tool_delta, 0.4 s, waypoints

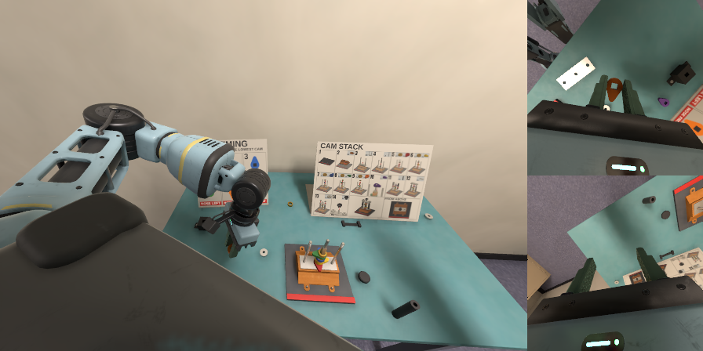R 504 278 136, 0 100 0, -95 0 30, 70. L -88 461 237, -30 94 -15, -45 0 89, 26. Base. Camera 598, 0 65 76, 100 0 0

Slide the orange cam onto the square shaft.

R500500500 L441454436468500587495 B500500500
